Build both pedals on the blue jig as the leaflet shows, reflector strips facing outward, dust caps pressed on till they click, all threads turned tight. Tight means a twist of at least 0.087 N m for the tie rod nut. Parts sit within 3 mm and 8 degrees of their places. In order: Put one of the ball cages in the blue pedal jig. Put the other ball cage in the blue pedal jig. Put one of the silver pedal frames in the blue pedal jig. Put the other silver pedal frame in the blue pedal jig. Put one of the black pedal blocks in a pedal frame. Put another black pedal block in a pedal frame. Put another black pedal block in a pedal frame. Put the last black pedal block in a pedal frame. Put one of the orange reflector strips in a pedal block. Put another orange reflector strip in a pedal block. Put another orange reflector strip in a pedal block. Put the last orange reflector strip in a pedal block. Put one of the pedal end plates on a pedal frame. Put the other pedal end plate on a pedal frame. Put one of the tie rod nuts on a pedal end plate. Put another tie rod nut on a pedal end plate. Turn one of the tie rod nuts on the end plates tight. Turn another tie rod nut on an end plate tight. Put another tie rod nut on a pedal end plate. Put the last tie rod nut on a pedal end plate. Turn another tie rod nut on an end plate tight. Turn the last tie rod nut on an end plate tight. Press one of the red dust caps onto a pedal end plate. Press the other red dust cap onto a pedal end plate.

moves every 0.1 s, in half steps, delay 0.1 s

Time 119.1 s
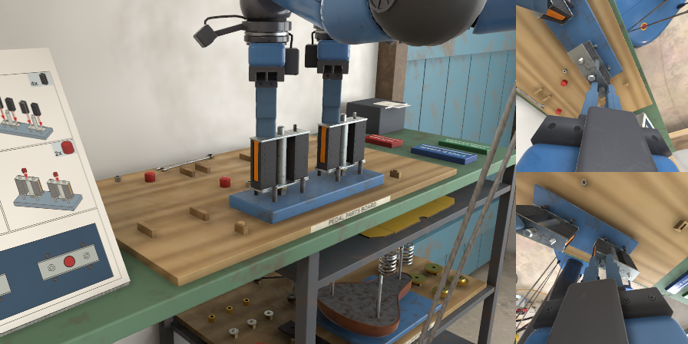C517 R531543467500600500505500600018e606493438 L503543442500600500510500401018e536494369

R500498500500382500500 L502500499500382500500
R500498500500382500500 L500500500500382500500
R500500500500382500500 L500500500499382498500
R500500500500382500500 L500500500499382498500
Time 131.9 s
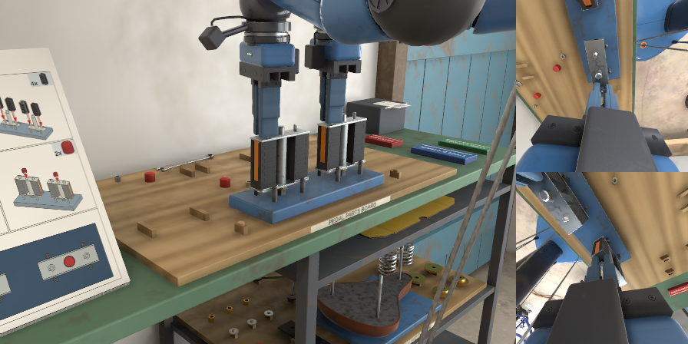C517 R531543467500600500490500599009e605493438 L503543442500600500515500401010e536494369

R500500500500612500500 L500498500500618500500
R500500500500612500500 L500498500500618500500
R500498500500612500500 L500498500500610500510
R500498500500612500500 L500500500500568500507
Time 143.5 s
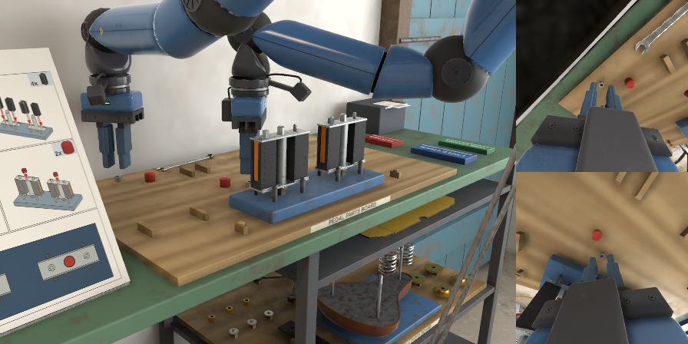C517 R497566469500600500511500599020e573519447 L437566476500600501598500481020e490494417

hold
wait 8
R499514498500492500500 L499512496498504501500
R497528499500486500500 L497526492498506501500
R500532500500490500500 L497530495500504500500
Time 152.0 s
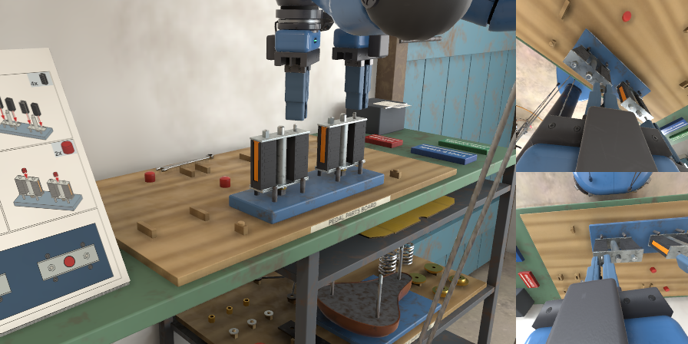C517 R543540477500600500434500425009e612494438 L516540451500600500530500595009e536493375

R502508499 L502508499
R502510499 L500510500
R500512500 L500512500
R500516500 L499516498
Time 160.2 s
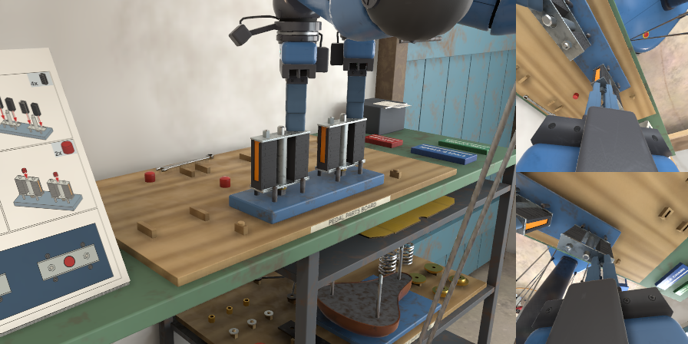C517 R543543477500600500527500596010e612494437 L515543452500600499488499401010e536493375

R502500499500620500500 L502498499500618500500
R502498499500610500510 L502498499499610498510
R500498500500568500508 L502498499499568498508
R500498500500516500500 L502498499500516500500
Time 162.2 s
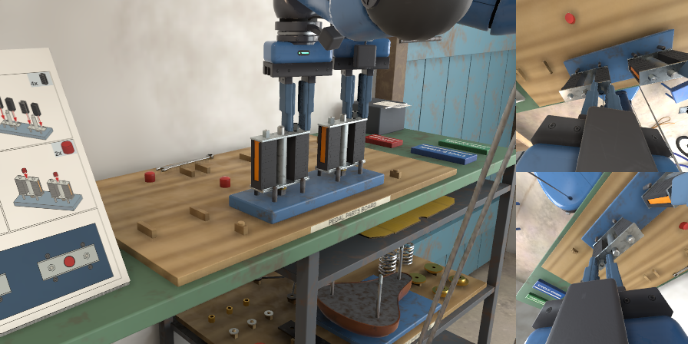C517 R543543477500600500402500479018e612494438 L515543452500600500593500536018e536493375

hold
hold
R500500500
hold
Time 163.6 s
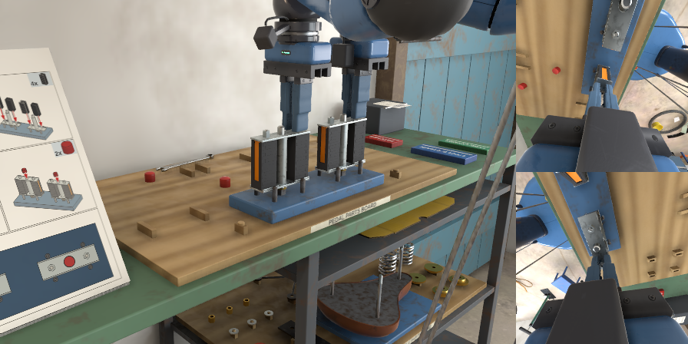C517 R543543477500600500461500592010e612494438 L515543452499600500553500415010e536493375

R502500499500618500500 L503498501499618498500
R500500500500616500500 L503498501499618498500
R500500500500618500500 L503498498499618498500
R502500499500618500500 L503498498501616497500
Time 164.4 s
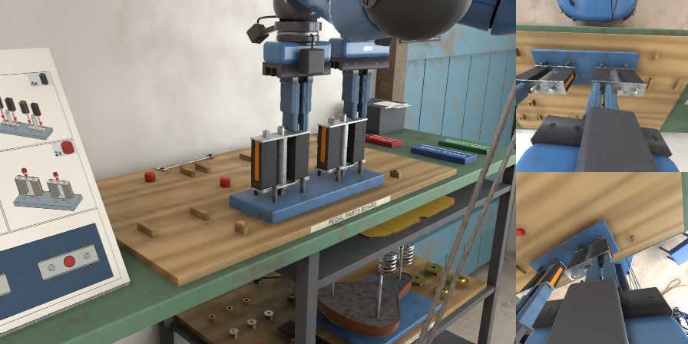C517 R543543477500600500594500535010e612494437 L515544452500600500413500451010e536493375

R500498500500454500500 L502498496500454500500
R502498499500406500500 L502498499500404500500
R502500499500386500500 L500500500500386500500
R500500500500382500500 L500500500500384500500
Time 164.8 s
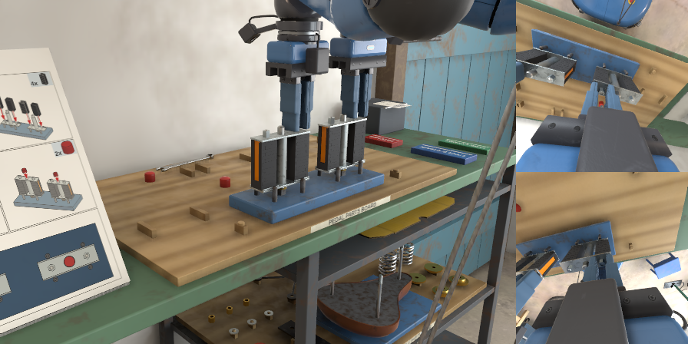C517 R543543477500600500570500572018e612494438 L515543452500600500442500418018e536493375

R500500500500382500500 L500500500500382500500
R500500500500382500500 L500500500500382500500
R499500498500382500500 L500500500500382500500
R499500498500382500500 L500500500500382500500
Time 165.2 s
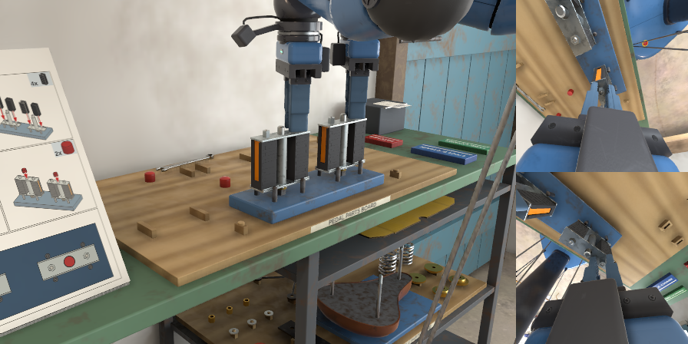C517 R543543477500600500487500599018e612494437 L515543452500600500528500404018e536493375

R500500500500382500500 L500498500500382500500
R500500500500382500500 L500498500500382500500
R500498500500382500500 L500500500500382500500
R500498500500382500500 L500500500500382500500
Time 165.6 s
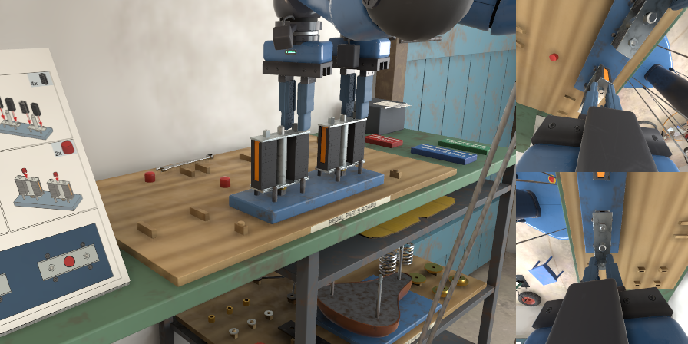C517 R543543477500600500414500552018e612494437 L515543452500600500592500462018e536493375

R500500500500384500500 L500500500500382500500
R502500499500392500488 L500500500500390500488
R500500500500432500500 L502500499500432500500
R500500500500484500500 L502498499500484500500
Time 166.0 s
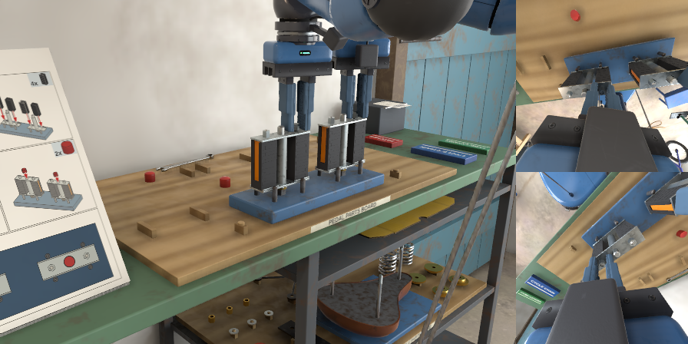C517 R543543477500600500404500473018e612494438 L515543452500600500591500542018e536493375

R500498500500546500500 L500498500500546500500
R502498499500594500500 L500498500500596500500
R500500500500614500500 L500498500500616500500
R500498500500618500500 L500498500500618500500
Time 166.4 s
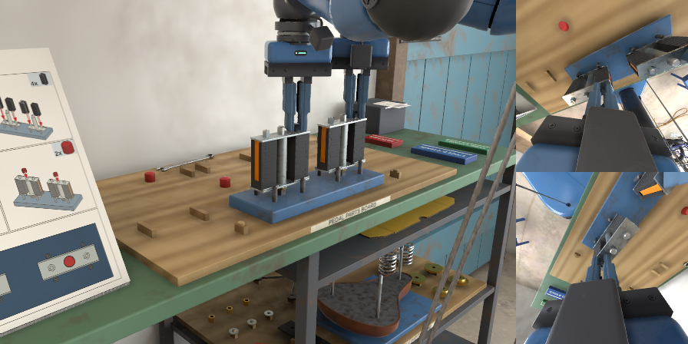C517 R543543477500600500401500516010e612494437 L515543452500600500600500499009e536493375

R500498500500616500500 L500498500500616500500
R500498500500616500500 L502498499500618500500
R502498499500618500500 L502498499500618500500
R502498499500618500500 L503498501500618500500
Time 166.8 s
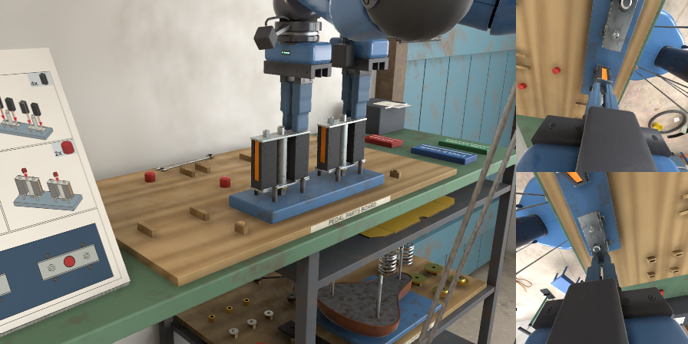C517 R543543477500600500461500592009e612494437 L515544452500600500553500415009e536493375

R502498499500618500500 L503498501499618498500
R500498500500618500500 L502498499499618498500
R500498500500618500500 L502498499500618500500
R502498499500618500500 L502498499500618500500
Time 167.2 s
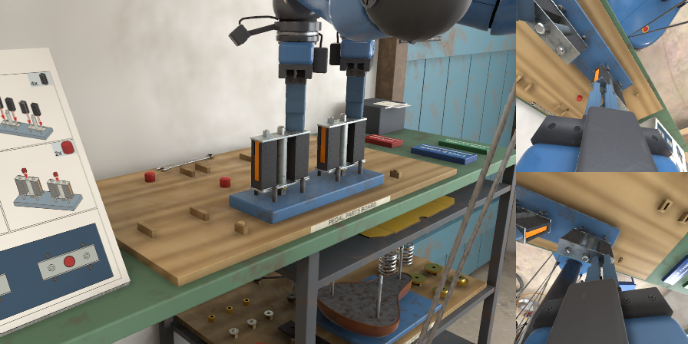C517 R543543477500600500537500593009e612494437 L515544452500600500477500403009e536493375

R502498499500618500500 L502498499499618498500
R502498499500610500510 L502498499499610498510
R502498499500568500508 L502498499500568500508
R500498500500516500500 L502498499500516500500
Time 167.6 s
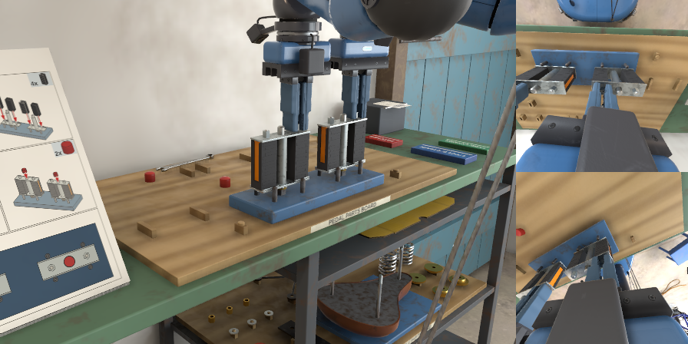C517 R543544477500600500593500536009e612494437 L515544452500600500413500451009e536493375

R500498500500454500500 L502498499500454500500
R502498499498406501500 L502498499500406500500
R502500499498386501500 L500500500500386500500
R500500500500382500500 L500500500500382500500
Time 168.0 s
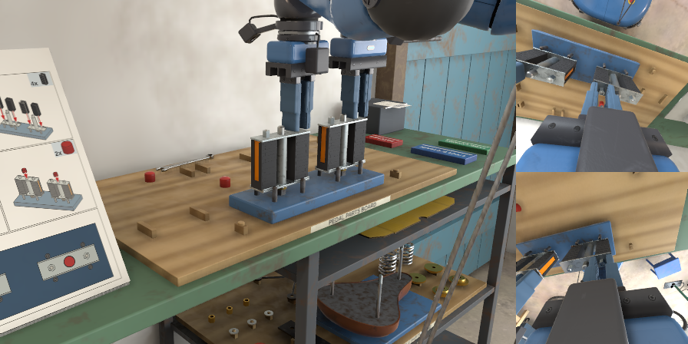C517 R543543477500600500570500572017e612494437 L515543452500600500442500419017e536493375

R500500500500382500500 L500500500500382500500
R500500500500382500500 L499500498500382500500
R500500500500382500500 L499500498500382500500
R500498500500382500500 L500498500500382500500
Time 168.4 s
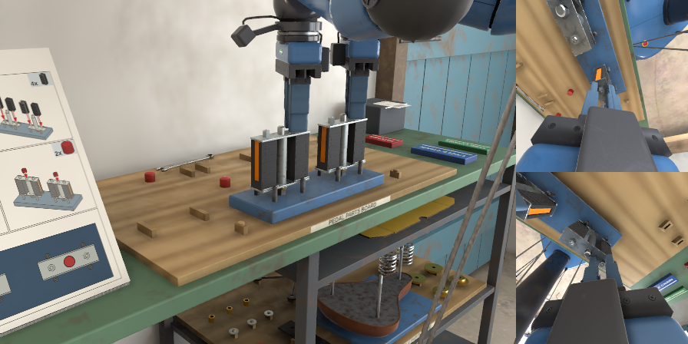C517 R543543477500600500476500597017e612494438 L515543452500600500538500408017e536493375

R500498500500382500500 L500498500500382500500
R500500500500384500500 L500500500500382500500
R500500500500382500500 L500500500498382501500
R499500498500382500500 L500500500498384501500
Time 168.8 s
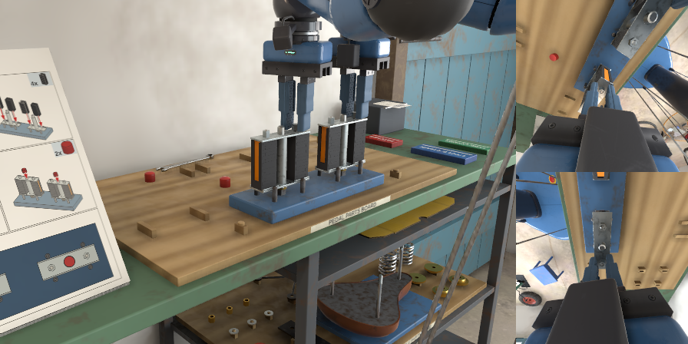C517 R543543477500600500415500552017e612494438 L515543451500600500592500462017e536493375

R502500499500382500500 L500500500500382500500
R502500499501390502489 L502500499500390500489
R500498500501432502500 L502498499500432500500
R500498500500476500500 L500498500500476500500
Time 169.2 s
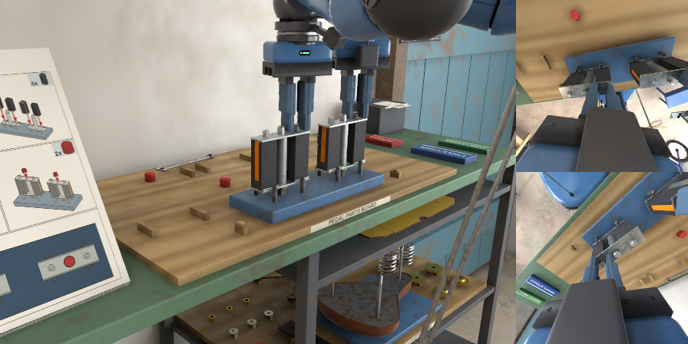C517 R543543477500600500405500470012e612494437 L515543452500600499590500544017e536493375

L500500500
hold
hold
hold
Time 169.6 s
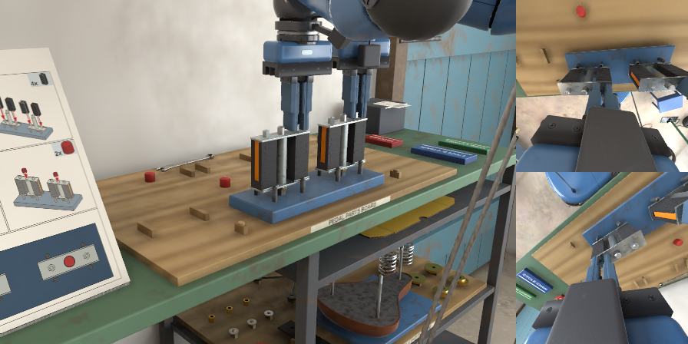C517 R543543477500600500405500468010e612494437 L515543452500600499589500546010e536493375

hold
R500500500500550500500 L500500500500550500500
R500500500500600500500 L500500500500600500500
R500500500500616500500 L500500500500616500500
R500500500500618500500 L500500500502618499500
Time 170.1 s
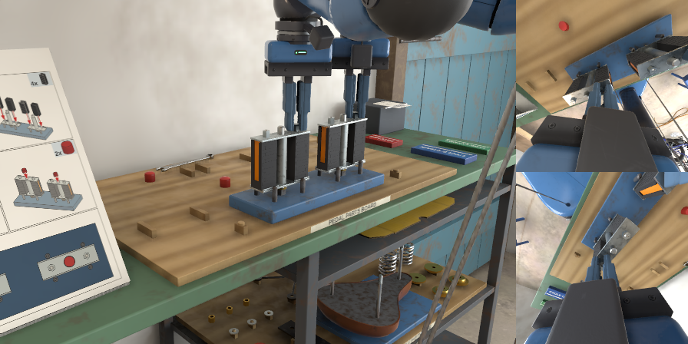C517 R543543477500600500401500516010e612494437 L515543452500600499600500499010e536493375

R500500500500618500500 L500500500502618499500
R500500500500618500500 L502500499500618500500
R500500500500618500500 L502500499500618500500
R500498500500618500500 L503500501499618498500
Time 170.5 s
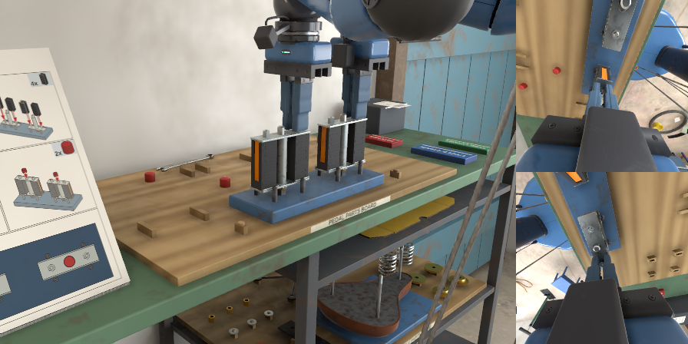C517 R543543477500600500451500587010e612494437 L515543452500600500562500421010e536493375

R500498500500618500500 L503500501499618498500
R500498500500616500500 L502500499500616500500
R502500499500618500500 L502500499500618500500
R502498499500618500500 L502500499499618498500
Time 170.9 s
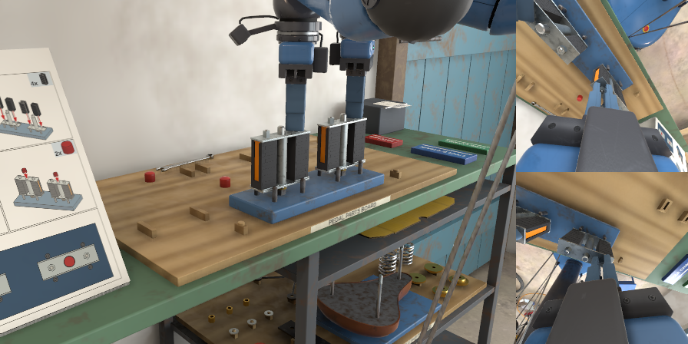C517 R543543477500600500538500593010e612494438 L515543452500600500477500403010e536493375

R500498500500618500500 L502500499499618498500
R500498500500610500510 L502500499500610500510
R500498500500568500508 L502500499500568500508
R502498499501516502500 L501498497499516498500
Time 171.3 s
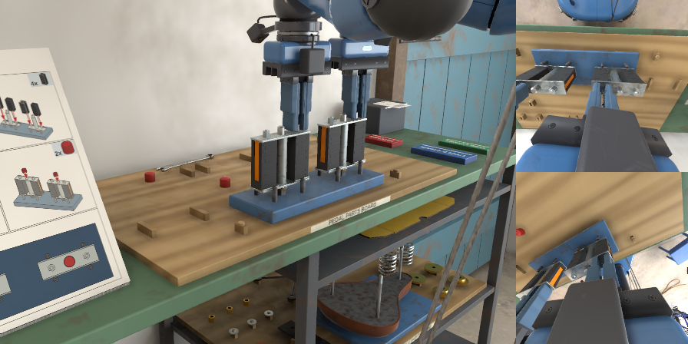C517 R543543477500600500594500535012e612494438 L515543452500600500413500451010e536493375

R502500499500454500500 L501498497499454498500
R501500497500406500500 L500498500500406500500
R499500498500386500500 L500500500500384500500
R500500500500382500500 L500500500500382500500
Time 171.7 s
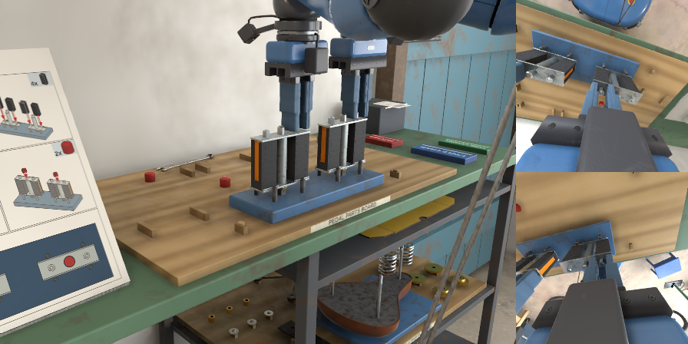C517 R543543477500600500570500571018e612494437 L515543452500600500442500419018e536493375

R498500501500382500500 L500500500498382501500
R500500500500382500500 L501500502498382501500
R500500500500382500500 L501500502501382502500
R500498500500382500500 L500500500501382502500
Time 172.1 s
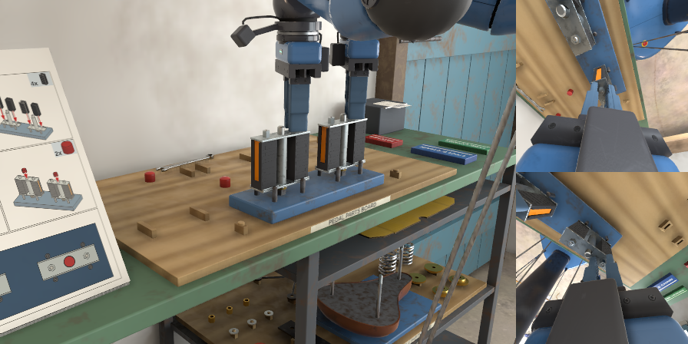C517 R543543477500600500488500599018e612494437 L515543452500600499528499404018e535493375

R500498500500382500500 L501498497500382500500
R502500499500382500500 L500498500500382500500
R500500500500382500500 L500500500500382500500
R500500500500382500500 L500500500500382500500
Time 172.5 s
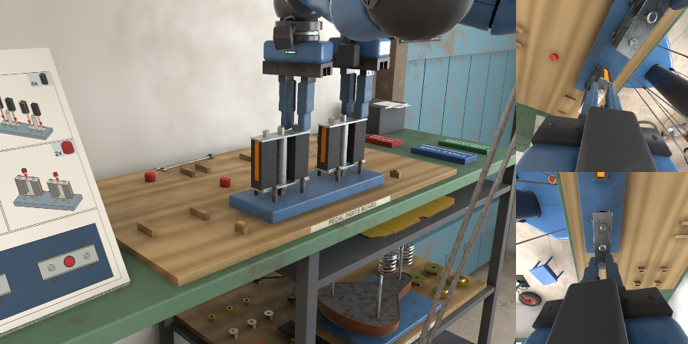C517 R543543477500600500415500552018e612494437 L515543452500600500592500462018e536493375

R500500500500382500500 L500500500500382500500
R502500499500390500489 L500500500500392500489
R500498500500432500500 L500500500500432500500
R500498500500484500500 L500498500500484500500
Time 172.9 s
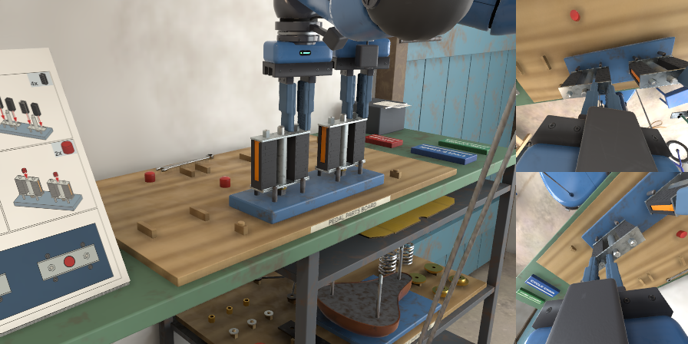C517 R543543477500600500404500473018e612494438 L515543452500600500591500541018e536493375

R500500500500544500500 L500498500500546500500
R500500500500590500500 L500500500500594500500
R500500500500608500500 L500500500500614500500
R500500500500610500500 L500500500500618500500
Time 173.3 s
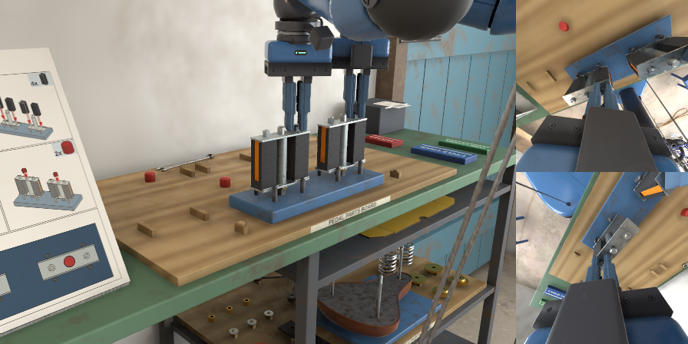C517 R543543477500600500401500514010e612494438 L515543452500600500600500499010e536493375

R500500500500610500500 L502500499500618500500
R500500500500612500500 L502500499499618498500
R502500499500612500500 L502500499499618498500
R502500499500612500500 L502500499500618500500
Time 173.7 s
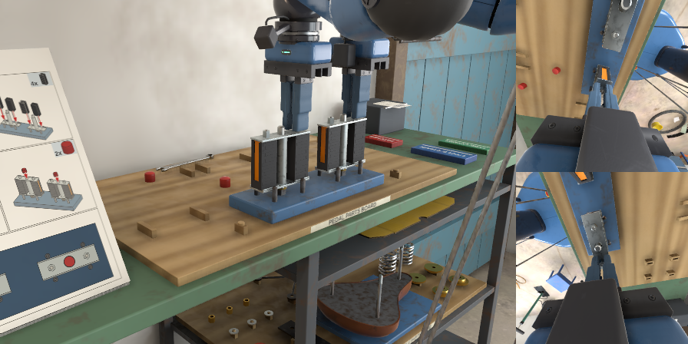C517 R543543477500600500445500583010e612494438 L515543452500600500562500421010e536493375

R500500500500612500500 L502500499500618500500
R500500500500612500500 L502500499499618498500
R499500498500612500500 L502500499499618498500
R500500500500612500500 L502500499499618498500
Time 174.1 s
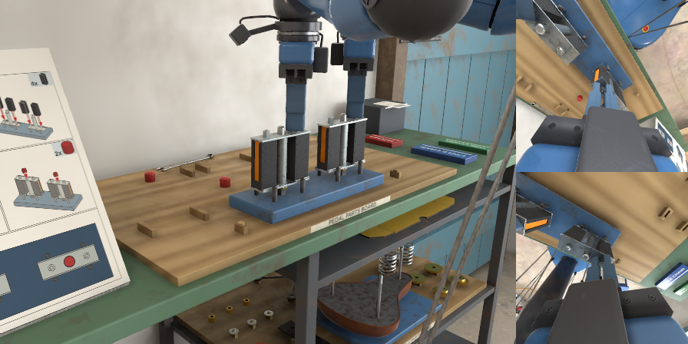C517 R543543477500600500527500596010e612494437 L515543452500600500477500403010e536493375

R500500500500610500500 L502498499500618500500
R500500500500610500500 L502498499500608500510
R500500500500612500500 L502498499499568498508
R502500499501604502510 L502498499499516498500
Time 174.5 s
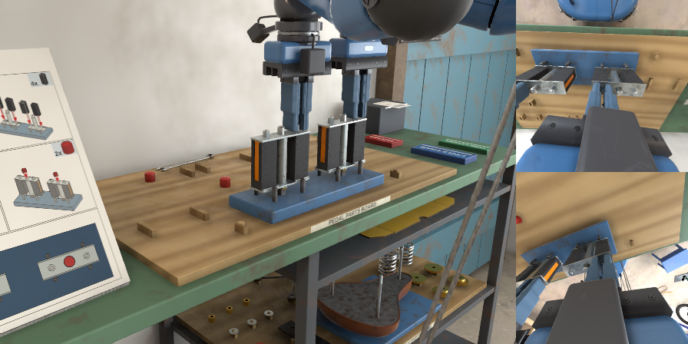C517 R543543477501600500590500544010e612494438 L515543452499600500413499450010e536493375

R502498499501564502508 L502498499500454500500
R500498500500514500500 L502498499500406500500
R500500500500454500500 L499500498500386500500
R500500500500406500500 L499500498500382500500
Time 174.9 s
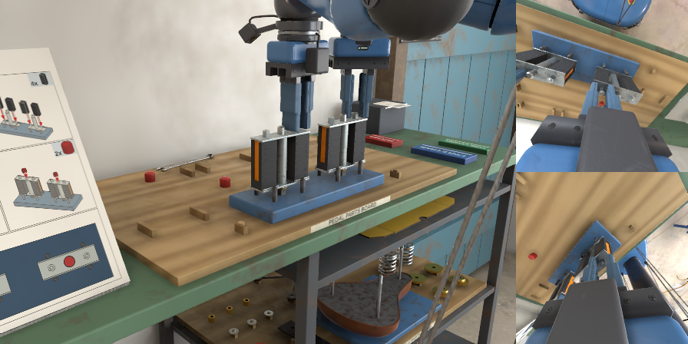C517 R543543477500600500599500513020e612494437 L515543452500600500442500419018e536493375

R500500500500386500500 L500500500500382500500
R500500500500382500500 L501500502500382500500
R500500500500382500500 L500500500500382500500
R500498500500382500500 L500500500500382500500
